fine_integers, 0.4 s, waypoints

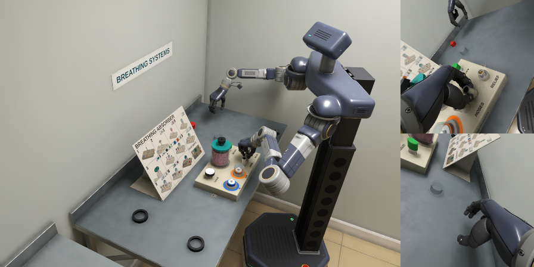R 459 -438 929, 0 0 -100, 77 64 0, 53, tips 15 13 124, 24 81 125, 6 81 125, -9 41 66, -22 40 59. L 313 -24 903, 1 -5 -100, -57 82 -5, 11, tips 14 -33 124, 25 -58 125, 5 -60 125, -10 -43 56, -22 -42 51. Base. Camera 562 1318 1928, 0 -83 -56, -100 -2 3
45888,-43845,92882,13366,28429,21,5321,1493,1268,12444,2427,8083,12533,644,8094,12517,-947,4053,6573,-2167,3957,5901,31348,-2447,90269,9432,-29944,751,1084,1351,-3299,12382,2507,-5797,12548,484,-5969,12465,-1000,-4327,5611,-2190,-4209,5140,0,0,0

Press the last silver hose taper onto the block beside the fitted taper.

45857,-43820,92912,13366,28431,20,5371,1500,1276,12446,2425,8100,12534,638,8047,12513,-948,4053,6579,-2121,3954,5856,31422,-2372,89118,9441,-29950,745,0,2196,-7753,9805,1818,-3067,11102,500,-3864,11275,-1010,-4345,5587,-2119,-4122,5131,1,4,-2
